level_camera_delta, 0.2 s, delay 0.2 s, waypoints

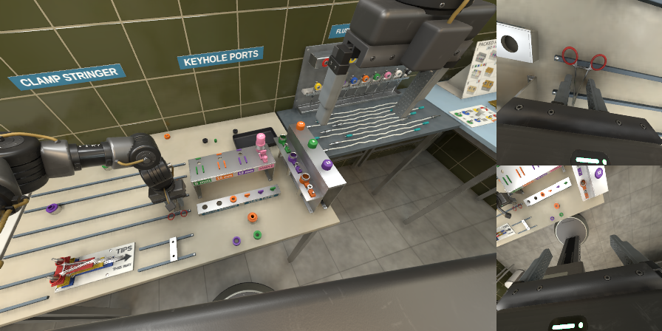R 164 168 229, 0 100 0, 99 0 14, 110. L -273 671 335, 0 100 0, -97 0 -26, 29. Base. Camera 691, 0 79 61, 100 0 0

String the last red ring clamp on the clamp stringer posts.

R499500500 L501501500500500500486 B500500500
